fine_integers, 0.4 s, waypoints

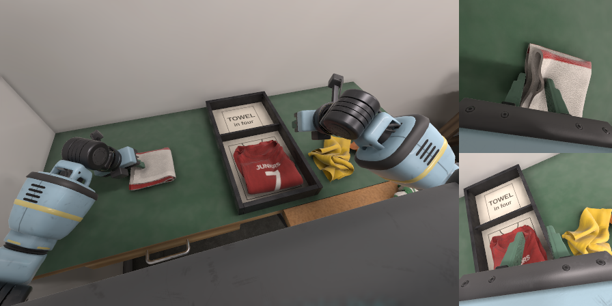R 491 -335 979, 65 -11 -75, -18 -98 -1, 40. L 586 180 821, 37 -22 -90, 1 -97 24, 35. Base. Head -15 52. Camera 130 -20 1398, 59 -16 -79, -26 -97 0
49118,-33490,97888,28741,-2602,10871,4042,58623,18003,82091,28520,869,5520,3522,0,0,0,-2625,9091

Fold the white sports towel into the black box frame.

49159,-33498,97858,28739,-2600,10868,4042,58634,17722,81901,28532,871,5403,2309,-3,0,0,-2630,9088
